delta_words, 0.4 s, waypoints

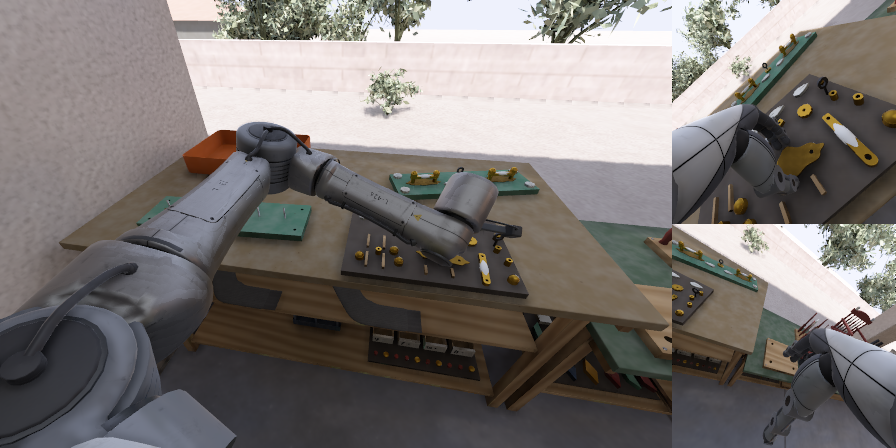R 612 229 82, 0 100 0, 49 0 87, 104, tips 9 -10 133, 25 112 135, 7 113 135, -11 113 131. L 252 443 450, -1 100 0, -31 0 -95, 49, tips 13 -18 135, 26 -83 136, 7 -84 135, -11 -44 71. Base. Head 29 39. Camera 483, 0 63 78, 100 0 0

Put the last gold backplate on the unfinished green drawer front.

R tipaway 0 L left 1 close 11t501493500i500506500m500505500r500500500 E499500
